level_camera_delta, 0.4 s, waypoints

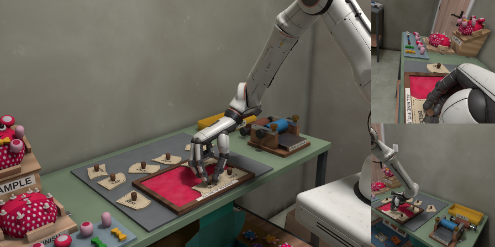R 54 566 1068, -5 94 -34, -98 -11 -16, 9, tips 21 50 176, 35 80 179, 9 80 178, -14 61 79, -31 59 72. Camera 1416, -1 34 94, 100 4 0

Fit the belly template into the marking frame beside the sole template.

R500491499500500500516t500492500i501512500m500511500r500499502l500499503
